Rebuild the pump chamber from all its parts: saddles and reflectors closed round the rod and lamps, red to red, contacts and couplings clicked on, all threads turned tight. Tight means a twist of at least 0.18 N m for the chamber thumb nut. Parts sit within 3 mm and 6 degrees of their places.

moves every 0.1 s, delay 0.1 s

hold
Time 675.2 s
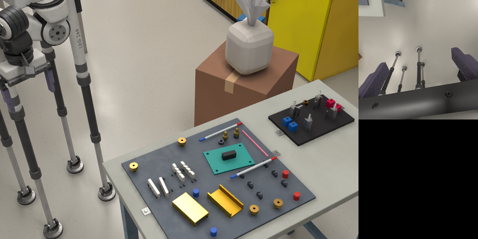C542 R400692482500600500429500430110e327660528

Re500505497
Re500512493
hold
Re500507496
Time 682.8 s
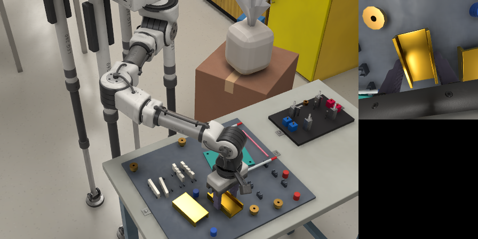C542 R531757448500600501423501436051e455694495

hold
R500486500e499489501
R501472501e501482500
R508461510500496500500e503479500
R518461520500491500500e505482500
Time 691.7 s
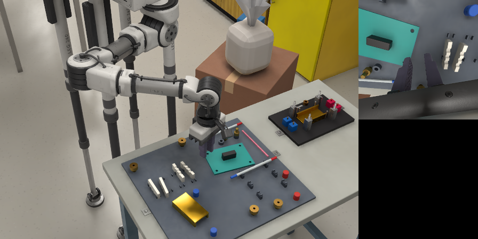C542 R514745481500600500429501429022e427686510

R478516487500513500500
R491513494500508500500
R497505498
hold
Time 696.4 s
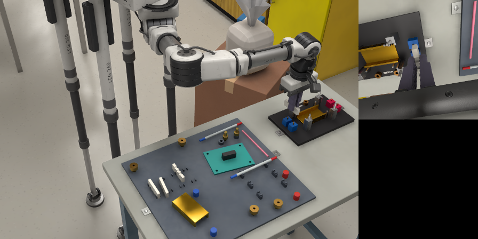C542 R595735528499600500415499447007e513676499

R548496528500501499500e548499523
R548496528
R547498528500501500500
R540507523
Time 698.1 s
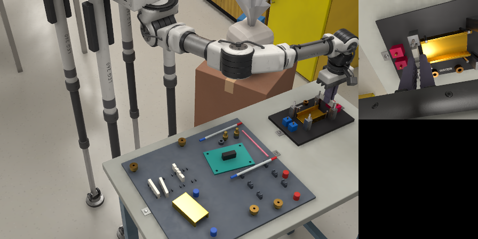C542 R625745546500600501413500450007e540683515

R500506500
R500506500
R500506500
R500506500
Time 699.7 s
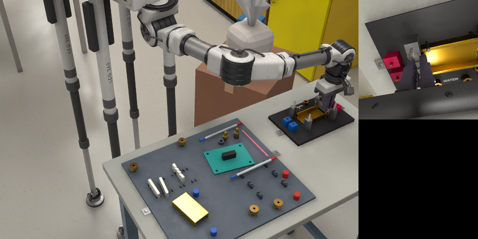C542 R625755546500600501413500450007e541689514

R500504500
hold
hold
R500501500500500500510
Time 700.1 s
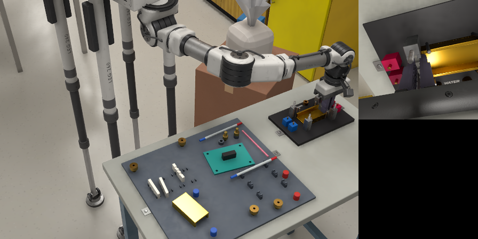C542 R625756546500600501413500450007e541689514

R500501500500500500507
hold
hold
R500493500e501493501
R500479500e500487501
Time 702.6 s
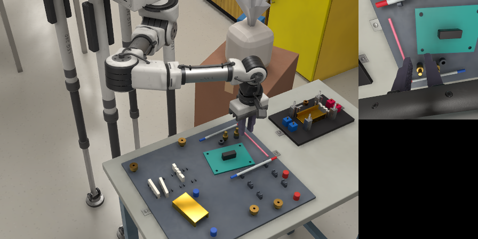C542 R545742501500600500413500451022e452680497

R449505472e452504520
R450505472e456505521
R450504472e458504523
R449505471e461506524
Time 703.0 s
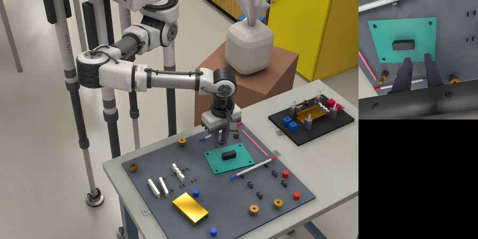C542 R524744490500600501413501451022e433682506

R449505471e466504524
R450505472
R457508477
R470514484
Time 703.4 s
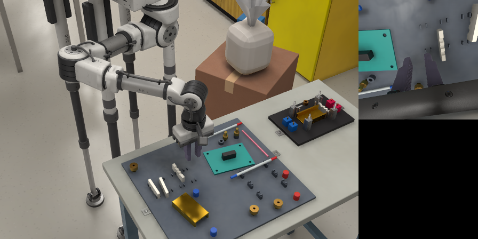C542 R504746478500600501413501451022e420685515

R485514491
R495508497
R499503499
R500500500
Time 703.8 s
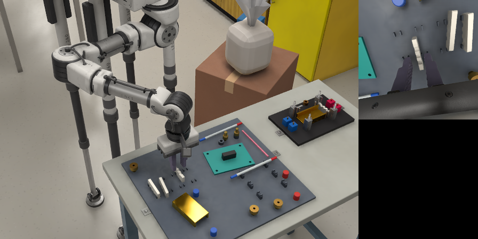C542 R498750475500600501413500451022e418687517

hold
R501503500
R501509500
R500514500
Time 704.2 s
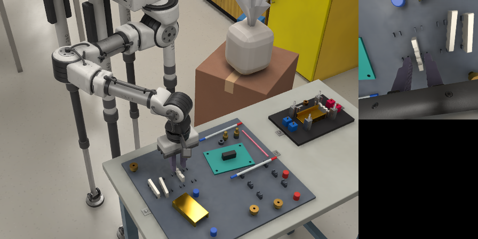C542 R498752475500600500413500451022e419688517

R500514500
R500511500e501502499
hold
hold
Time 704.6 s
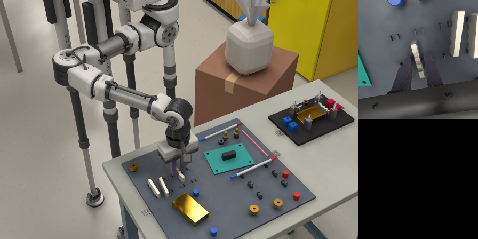C542 R498756475500600500413500451022e419690516

hold
R500500500500500500478
hold
hold
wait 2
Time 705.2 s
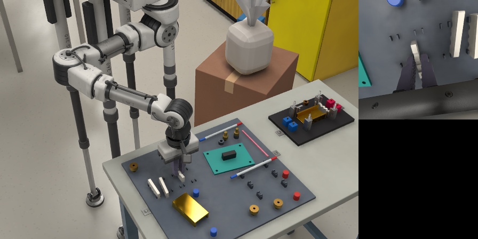C542 R498756475500600500413500451008e419690516

hold
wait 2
R502487501
R507475504
R523475513
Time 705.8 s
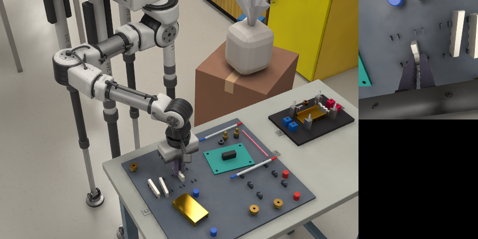C542 R498753475500600500413500451007e419688516

R539483523e521489483
R549490528e530490477
R551492529e533492476
R551492529e536494476
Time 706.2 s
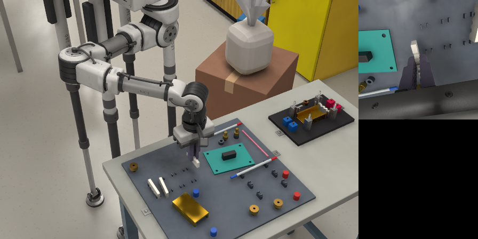C542 R514746484499600500413500451007e430684508

R551492529e539494477
R551492528e543493478
R550493529e546493480
R550492529e548494482
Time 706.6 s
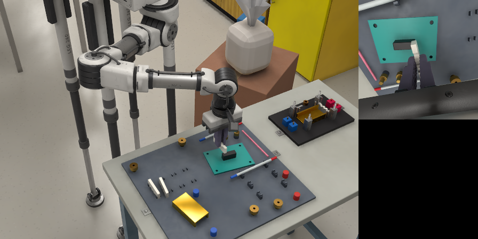C542 R535743496499600500413500451007e448681499

R550492529e551494485
R551492528e554493488
R551493529e554494491
R551492529e555496494
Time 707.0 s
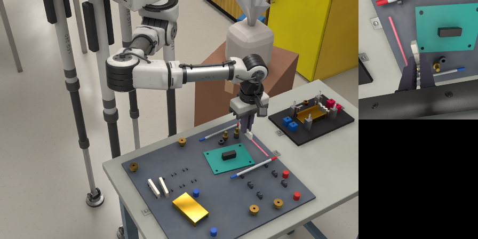C542 R555740507499600500413499451007e470678494

R550493529e555496498
R550493529e556495502
R550492529e554495505
R550492529e556496509
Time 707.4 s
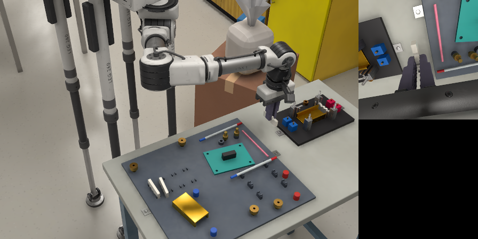C542 R576737519499600501413500451007e493676494

R549493528e553497512
R546499526e548501513
R540506523e541504513
R525516515
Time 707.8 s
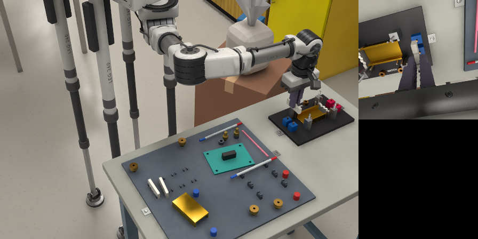C542 R595735530499600501413499451007e513676499

R511522506500499499500
R502517500
hold
hold
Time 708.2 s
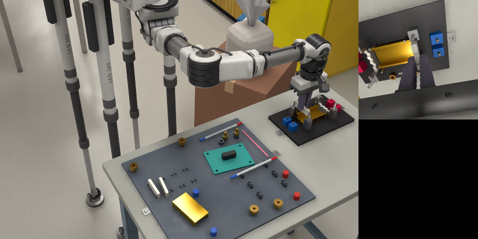C542 R600742533500600501413500450007e516680500

hold
R500501500
R500503500
R500505500
R500506500
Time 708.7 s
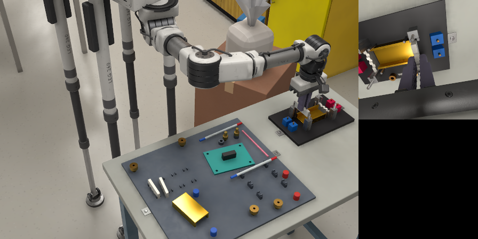C542 R600743533500600501413500450007e516680500

R500506500
R500506500
R500506500
R500506500
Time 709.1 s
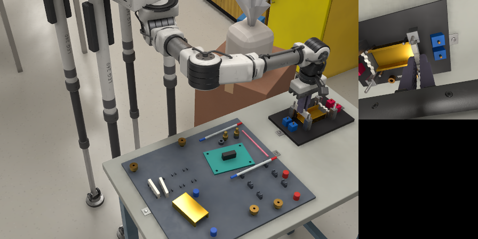C542 R600745533500600501413500450007e517682500

R500506500
R500506500
R500506500
R500506500
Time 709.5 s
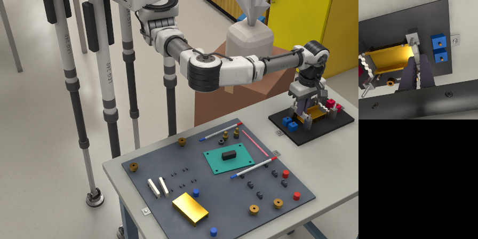C542 R600748533500600501413500450007e517683500

R500506500e502499501
R500506500
R500505500
R500505500
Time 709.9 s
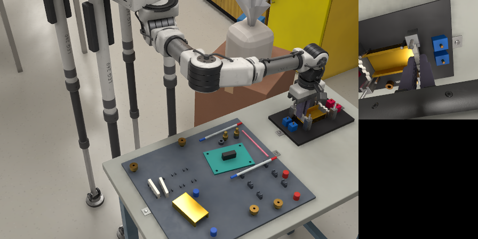C542 R600750533500600501413500450007e517683500

R500506500
R500506500
R500506500
R500506500
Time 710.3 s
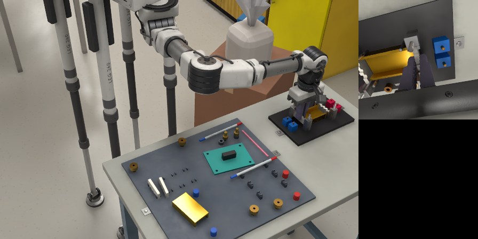C542 R600753533500600501413500450007e517685499

R500506500
R500506500
R500505500
hold
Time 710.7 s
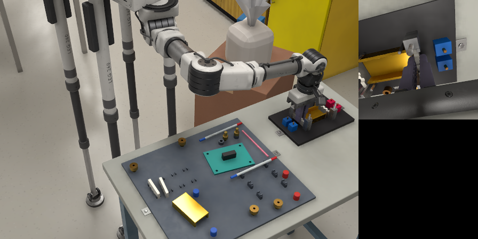C542 R600755533500600501413500450007e517686499

hold
R500501500500500500510
R500501500500500500507
hold
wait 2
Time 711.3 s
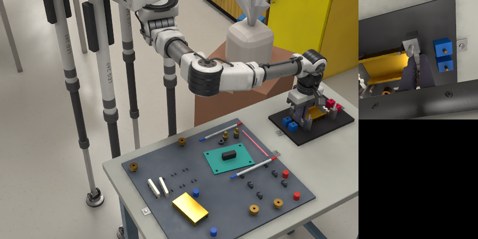C542 R600755533500600501413500450014e517686499

hold
R499492500
R500479500
R492470496500500500506e492482499
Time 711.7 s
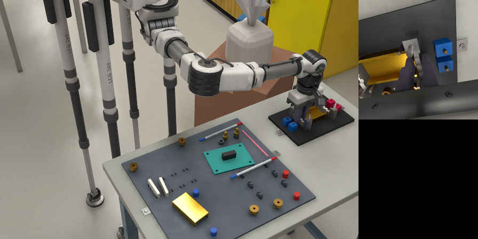C542 R600753533500600501413500450014e517685499

R477471490
R461481484
R452495480
R447505478e446499488
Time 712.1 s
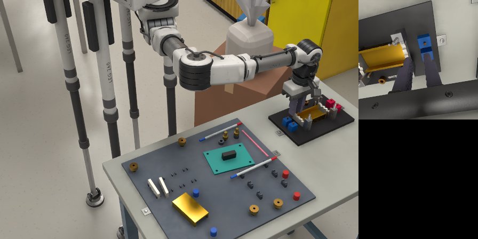C542 R589744529500600500413500450020e502680495

R446509478e443499491
R446508478e443500495
R447508478e441502498
R455511481
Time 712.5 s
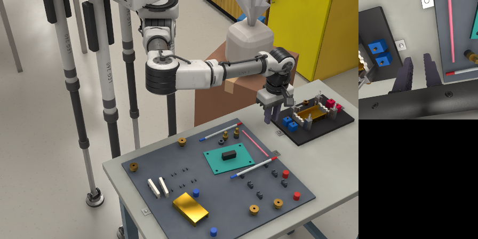C542 R567747520500600500413501450020e478680493

R469517488
R484517494500499501500
hold
R499502499
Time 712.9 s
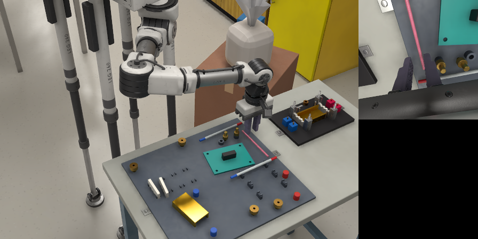C542 R556753515500600501414500449020e469683493

hold
hold
R506502490
R510506481
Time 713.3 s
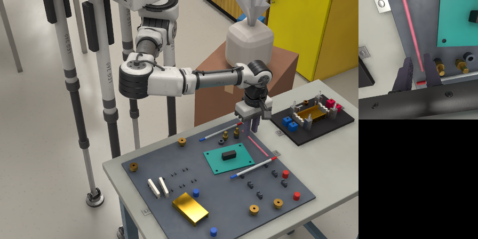C542 R557753514500600500414500449020e470683493

R510513482
R506518489e506506499
R503513496e502505499
Re501501500
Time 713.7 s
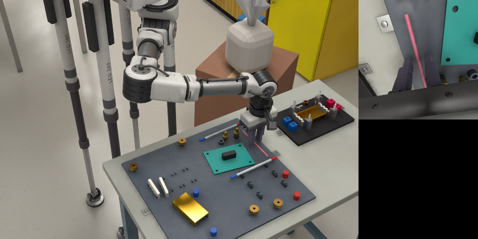C542 R559759509499600501414500449020e472686492

R500500500
R500500500500500500497
hold
R500500500
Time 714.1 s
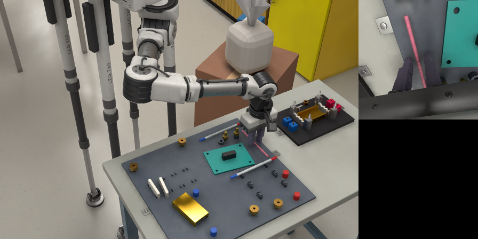C542 R560759509500600501414500449020e472686492

hold
R500500500500500500497
hold
R500500500500500500497
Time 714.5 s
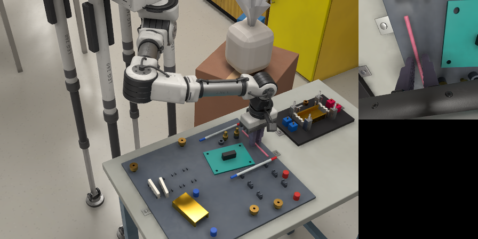C542 R560759509500600501414500449014e472686492

hold
R500500500500500500497
hold
R500500500500500500497
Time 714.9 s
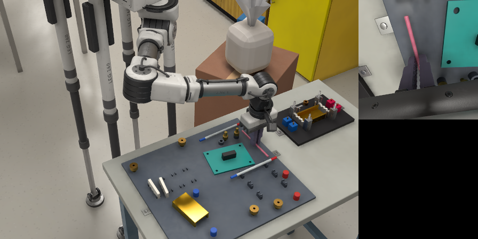C542 R560759509500600501414500449007e472686492

hold
hold
hold
R500487500
R500472500500500500507
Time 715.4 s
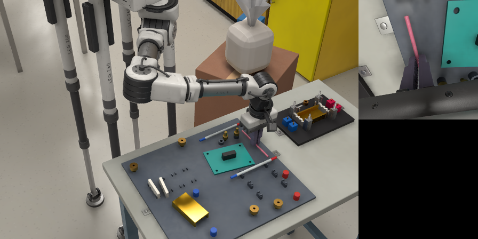C542 R560757509500600501414500449005e472685492

R500458500
R501453501e499475504
R506459503500496500500
R511471506500490500500
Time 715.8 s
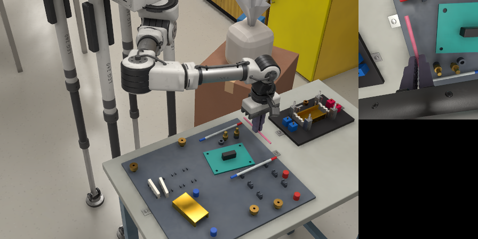C542 R560740509500600500415500448005e472677494

R516485510500485500500
R520493512500483500500
R521498513500482500500
R522499513500482500500
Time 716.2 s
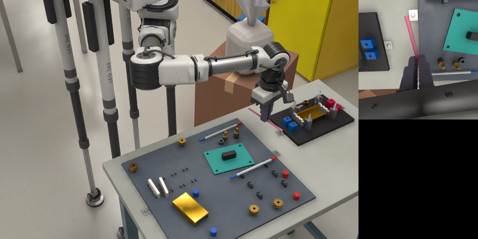C542 R568735514500600501429500430005e480677493

R522500513500482500500e524501500
R522501513500481500500e525501501
R522500513500481500500e525501502
R522500513500482500500e525504502
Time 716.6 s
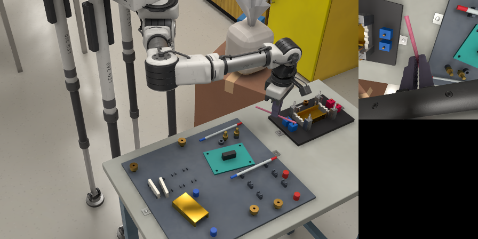C542 R577735519499600501450500414005e491677494

R522500513500482500500e525502503
R522500514500482499500
R522500514500482499500
R522500513500481500500
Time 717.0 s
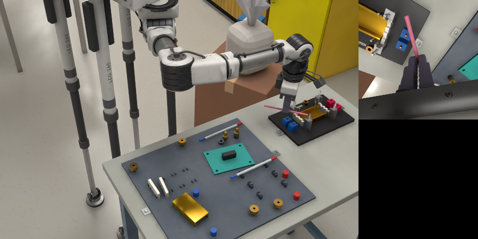C542 R586735524500600501473501404005e501679495

R522500513500481500500
R522500513500482500500
R522500513499482500500e524500508
R522500513499482500500e525500509
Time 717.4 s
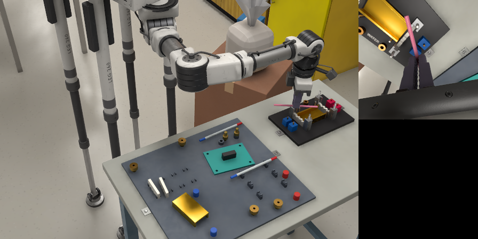C542 R595735530499600500500500400005e511680498

R522500514500482499500e523500509
R522500513500482499500
R522500513500481500500
R522501513500481500500
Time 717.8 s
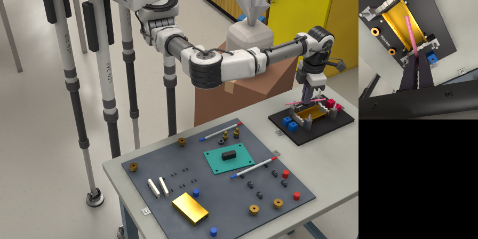C542 R604735535500600500526500403005e520681502

R521504513500482500500
R519509511500483500500
R514519508500487500500
R508527505500493499500e508512503
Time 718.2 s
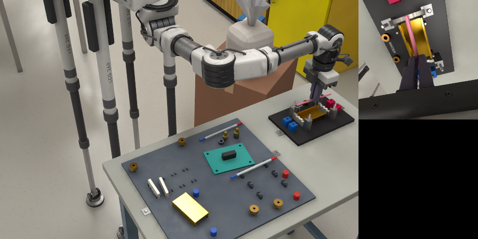C542 R611739539499600500547500412005e528684505

R503530502e503513500
R500526500e501512499
R499517500500500500500e502509500
Re500501500
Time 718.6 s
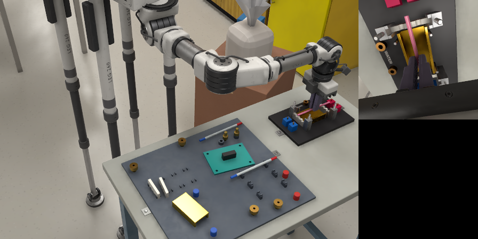C542 R612750540500600500549500413005e529689505

hold
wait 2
R500500500
R500501500
R500503500
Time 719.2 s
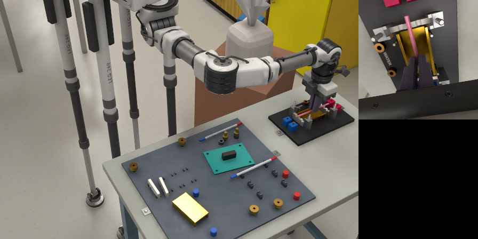C542 R612750540500600500549500413005e529689505

R500505500
R500506500
R500506500
R500505500
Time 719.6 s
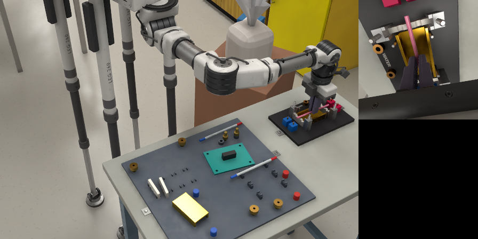C542 R612752540500600500549500413005e529690505

R500504500
hold
hold
R500501500500499501510
R500501500500499501509
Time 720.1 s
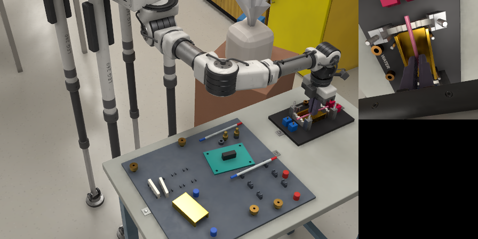C542 R612753540500600500549500413005e529690505

R500501500500500500500
hold
hold
hold
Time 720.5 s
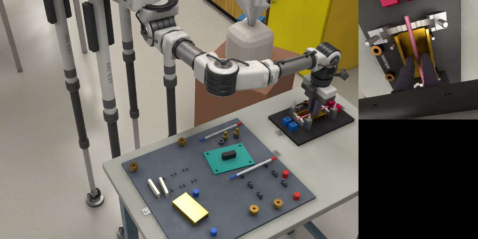C542 R612753540500600500549500413014e529691505

R500497500
R500485500
R500471499
R495459494e493479498
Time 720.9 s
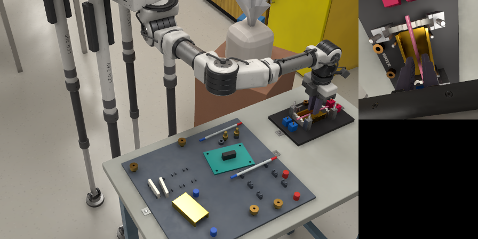C542 R612748540500600500549500413014e529688505

R487456487500500500508e485477494
R474472475e471485486
R464492464e459496480
R459505458e453502479
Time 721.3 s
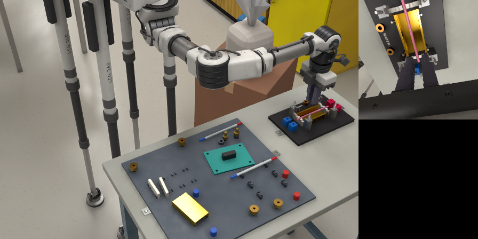C542 R603736531500600500550500413022e518682500

R458507457e450505481
R458507458e450506484
R458506458e452504488
R457507458e452504491
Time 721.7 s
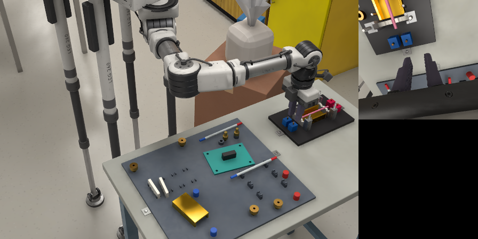C542 R586739513501600500550500413022e498684494

R457507457e453504494
R458507457e453507496
R458507457e456506499
R458507458e459506501
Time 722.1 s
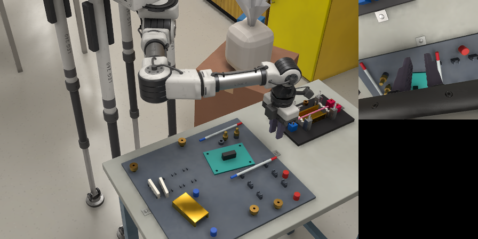C542 R568741496501600500550500413022e478686492

R458506458e461505503
R458506458e461503505
R459508460e465504506
R469512469500500501500
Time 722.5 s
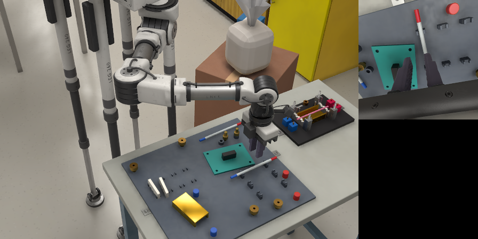C542 R551744479501600500550500413022e462688494

R481516481
R492513492
R497506497500500500500
hold
